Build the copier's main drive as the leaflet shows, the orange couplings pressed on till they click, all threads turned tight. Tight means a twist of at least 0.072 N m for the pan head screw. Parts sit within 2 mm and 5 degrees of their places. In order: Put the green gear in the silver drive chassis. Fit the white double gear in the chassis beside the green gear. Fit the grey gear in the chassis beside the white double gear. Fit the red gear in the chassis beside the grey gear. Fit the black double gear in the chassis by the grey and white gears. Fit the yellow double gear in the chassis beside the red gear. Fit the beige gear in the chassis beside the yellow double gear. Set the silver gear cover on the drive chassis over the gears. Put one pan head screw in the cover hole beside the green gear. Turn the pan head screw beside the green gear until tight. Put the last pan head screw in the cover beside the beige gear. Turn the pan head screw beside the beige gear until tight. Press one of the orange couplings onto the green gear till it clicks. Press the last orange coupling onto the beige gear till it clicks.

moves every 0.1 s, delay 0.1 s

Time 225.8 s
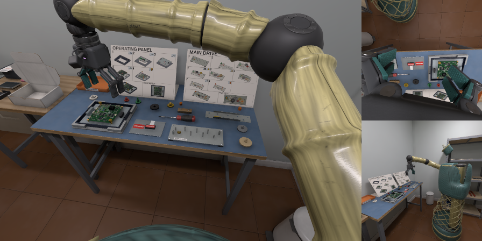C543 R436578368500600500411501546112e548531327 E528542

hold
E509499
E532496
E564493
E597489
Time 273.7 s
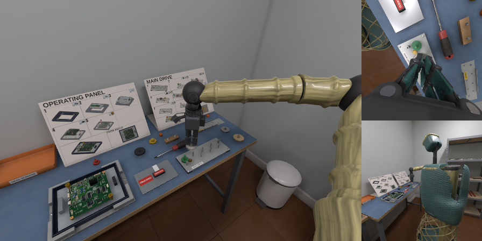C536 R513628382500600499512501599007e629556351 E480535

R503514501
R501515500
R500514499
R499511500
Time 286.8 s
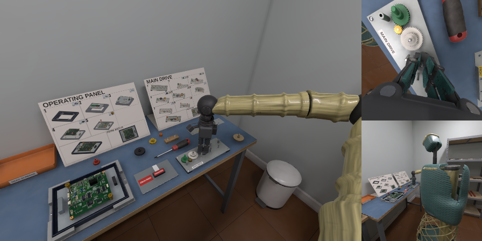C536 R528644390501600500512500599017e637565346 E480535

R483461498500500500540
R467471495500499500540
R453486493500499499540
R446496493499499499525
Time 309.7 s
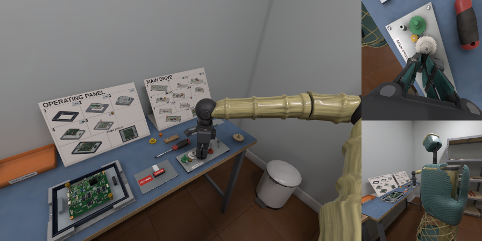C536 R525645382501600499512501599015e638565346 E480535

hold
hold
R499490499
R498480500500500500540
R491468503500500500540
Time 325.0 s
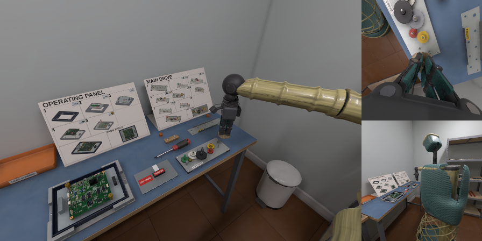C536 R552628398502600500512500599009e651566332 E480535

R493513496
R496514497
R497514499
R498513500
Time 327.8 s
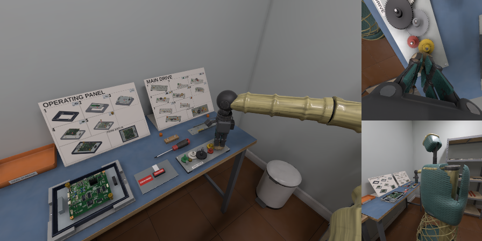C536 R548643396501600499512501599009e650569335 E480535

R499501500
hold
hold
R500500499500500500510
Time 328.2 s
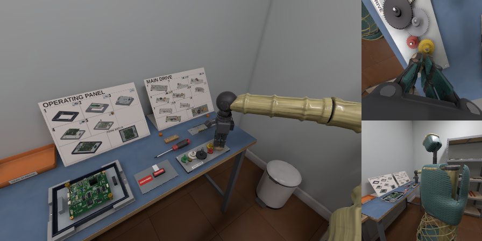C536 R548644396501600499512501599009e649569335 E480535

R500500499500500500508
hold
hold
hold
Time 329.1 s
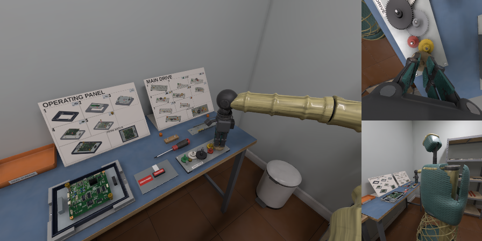C536 R548641396501600499512501599018e649568334 E480535

R496473519500493500540
R495486524500487500540e487495513
R493495532500484499540e483497518
R492499539500483499521
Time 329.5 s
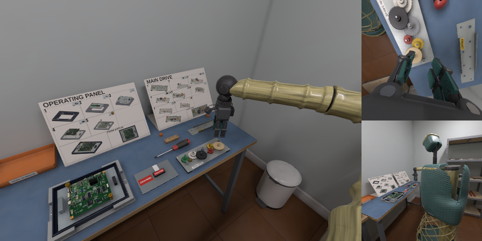C536 R547630405500600499502501600056e646564338 E480535

R491500542500482500500
R491499543501482500500
R491499542501482500500
R490500541501483500500
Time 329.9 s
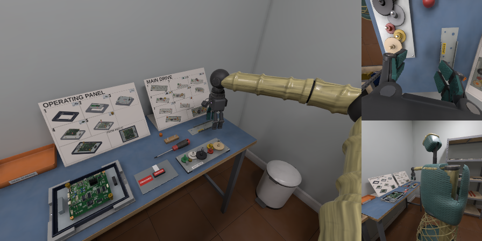C536 R543630423501600498475502597076e635562347 E480535

R491500535501484500500
R493500527501486500500
R496502517501491500500
R498504511501494500500
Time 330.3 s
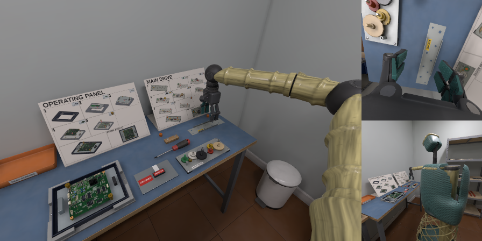C536 R540630438501600498452502588076e625561355 E480535

R498507509
R498510508
R498512505
R498513503
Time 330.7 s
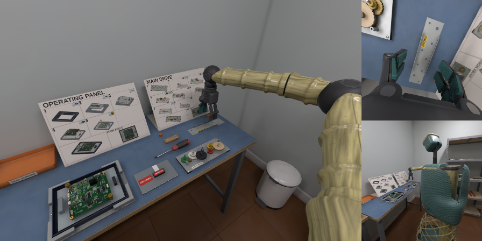C536 R539633443501600498448502585076e621562358 E480535

R499512501e500507501
R501510500e502508500
R501506499
hold
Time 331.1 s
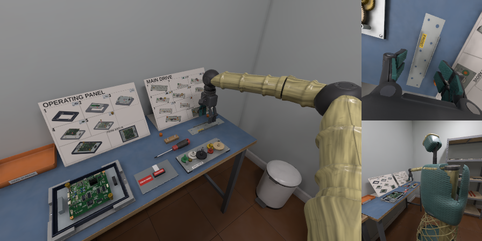C536 R539638444501600499448502585076e621564359 E480535

hold
hold
hold
R500505500500500500483
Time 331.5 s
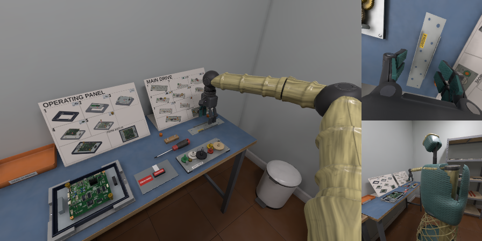C536 R539639444501600499448502585076e621565359 E480535

R499512501
R499516501
R498516501
R499514500501501500500
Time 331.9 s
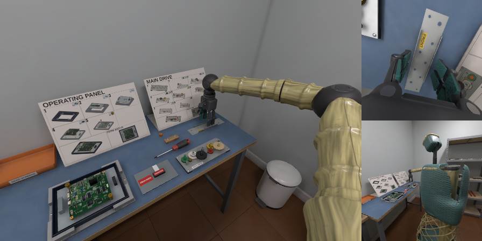C536 R539645444501600499448502585059e621566359 E480535

R499512500
R499510500
R499508500
R500505500
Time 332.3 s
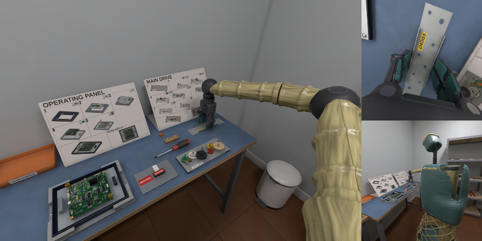C536 R538650444501600499448501586059e620568360 E480535

hold
hold
R500499499500500500460
R499499499500500500460
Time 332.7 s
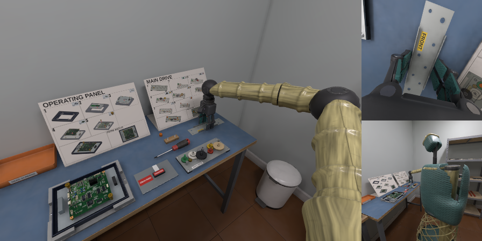C536 R538651444501600499448501586059e620568360 E480535

R499499499500500500460
R499499500500500500490
R500499500500500500490
R500499499500500500490
hold
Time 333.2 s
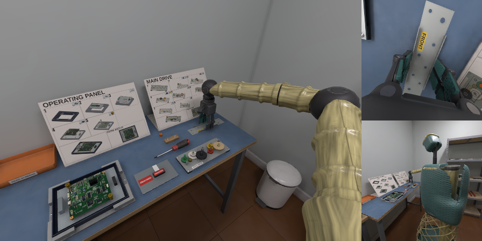C536 R538651444501600499448501586054e620568360 E480535

hold
hold
R499499500
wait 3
R499490499
R499479499
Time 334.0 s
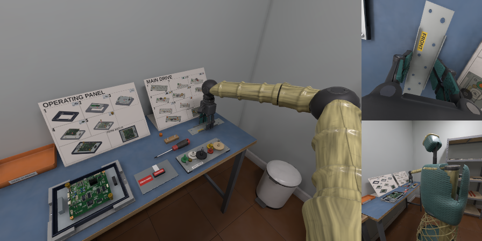C536 R538651444501600499448501586054e620568360 E480535

R500463499
R499452497
R496455485
R493465470
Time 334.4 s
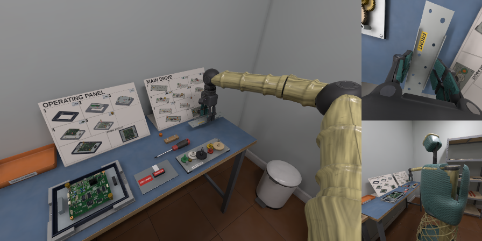C536 R538634443501600500448501586054e621563358 E480535

R491481457e519497486
R490493449
R489500446499499500500
R489500445
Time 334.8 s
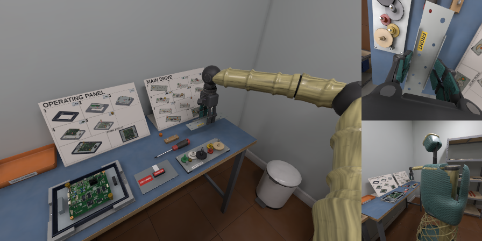C536 R535628424501600500448500586054e629560352 E480535

R489499444499498500500
R489500445
R490500451498499500500
R491501457498499500500e509503493
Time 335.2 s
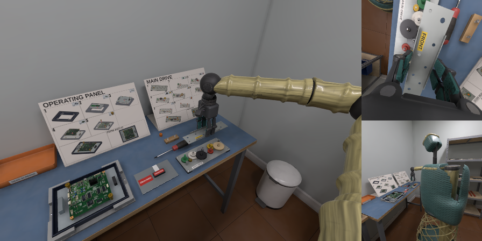C536 R530627400501600500446500584054e636560346 E480535

R493503468e506505496
R495505478
R497508487
R498511493500499500500
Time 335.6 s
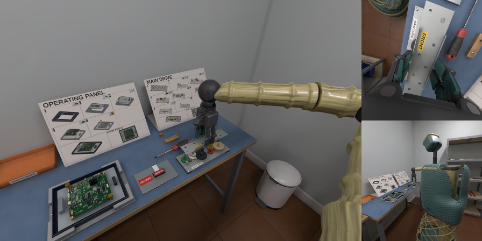C536 R528629388501600499446501584054e639561344 E480535

R498512496
R498512498
R499512499
R500510499
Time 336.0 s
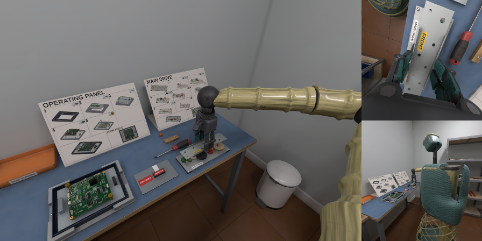C536 R527635387501600499445501584054e639563345 E480535

R500505500
hold
R499499499
hold
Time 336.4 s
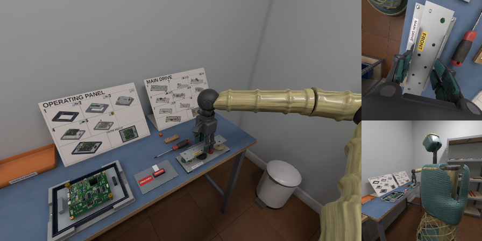C536 R527637387501600499445501584054e639564345 E480535

hold
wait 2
R499501500
R499503500
R499505500
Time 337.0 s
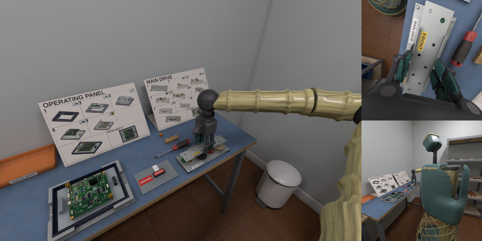C536 R527638387501600499445501584054e638564345 E480535

R500505500
R500505499
R499505499
R499505499
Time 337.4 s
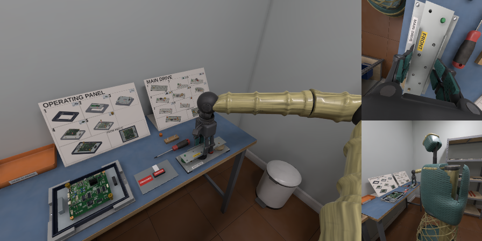C536 R527641387501600499445501584054e638565345 E480535

R499504500
hold
R500500499
hold
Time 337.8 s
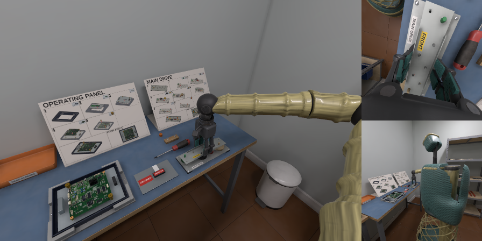C536 R527642387501600499445501584054e638565346 E480535

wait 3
R499500500
hold
hold
R499501500500501500510
hold
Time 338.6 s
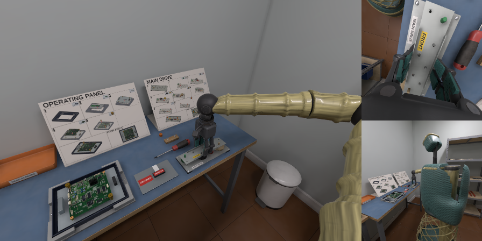C536 R527642387501600499445501584054e638565346 E480535

hold
R500500499
hold
hold
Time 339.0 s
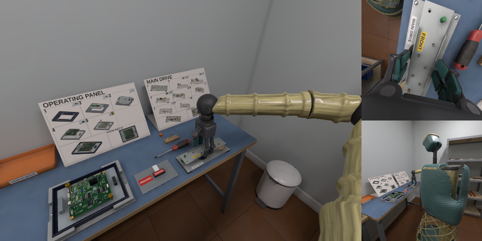C536 R527643387501600499446501584064e638565346 E480535

hold
hold
hold
R500498500
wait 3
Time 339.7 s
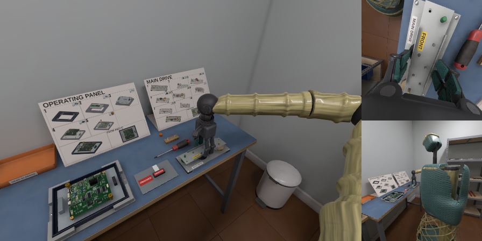C536 R527642387501600499446501584064e638565346 E480535

R499491500
R498481501500500500492
R492473506500502500500
R485471512500505500500
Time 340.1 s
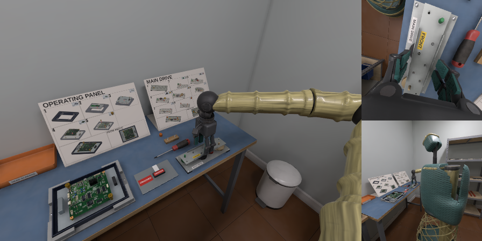C536 R527638387501600499446501584064e638564345 E480535

R481480517500511500500e483492513
R479491520500516500500
R476498524500518500500
R471499527500519500500
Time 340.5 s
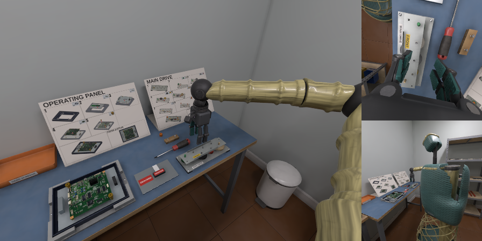C536 R520630394501600499460501592056e631559351 E480535

R469499528501519500500
R469499528501518500500
R471500526500518500500
R473501524500517500500
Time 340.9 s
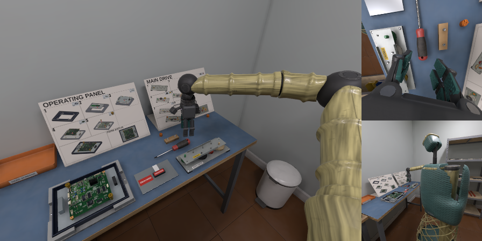C536 R507629406501600499487501599056e616555360 E480535

R481501518501514500500e480502511
R489502510501511500500e489503506
R493505507501507501500
R493508507
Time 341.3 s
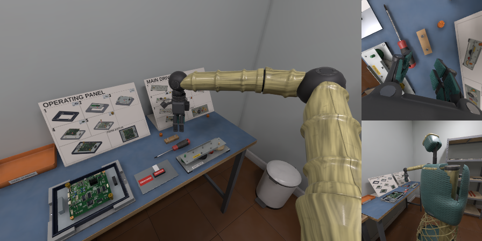C536 R498630414502600498510502600056e606555365 E480535

R493511505
R495513503
R498513502
R500512501
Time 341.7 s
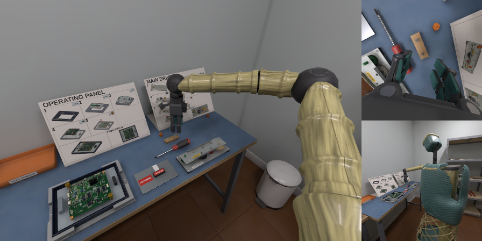C536 R495635417501600499512501599056e603556367 E480535

hold
R500501499
R500499499
hold
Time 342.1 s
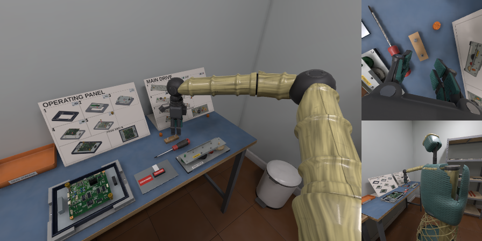C536 R495638417501600499512501599056e602557367 E480535

hold
R501506499500500500466
R502512498
R502515497
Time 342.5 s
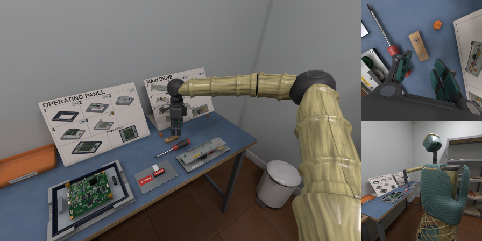C536 R496640417501600499512501599048e603558367 E480535

R501515498
R500513499
R500510499
R500506499
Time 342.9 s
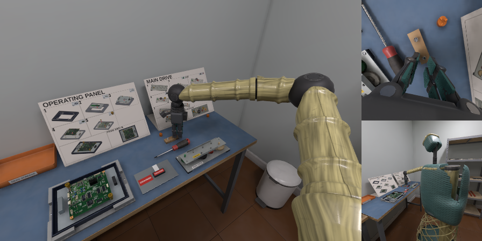C536 R496646416501600499512501599022e603560368 E480535

R500502499500500500478
hold
R499499500
hold
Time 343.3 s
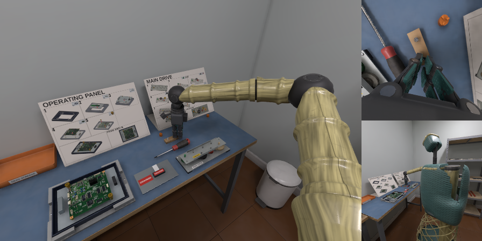C536 R497647416501600499512501599008e603561368 E480535

hold
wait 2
R499492500
R500483499
R501470496
